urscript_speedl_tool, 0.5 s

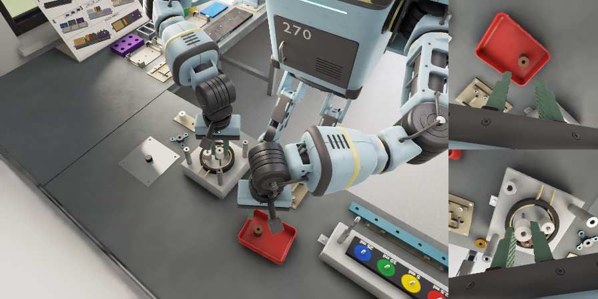R -34 650 485, 0 100 0, -100 0 5, 23. L 66 660 296, 0 100 0, -100 0 8, 36. Base. Camera 781, -3 80 60, 100 3 0

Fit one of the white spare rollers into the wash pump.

speedl(in_tool([0.003, 0.001, 0.029, 0.00, 0.00, 0.00]), a=5) # right
rq_move(255) # right
speedl(in_tool([0.000, 0.000, 0.000, 0.00, 0.00, 0.00]), a=5) # left
rq_move(172) # left
set_base([0.000, 0.000, 0.000])
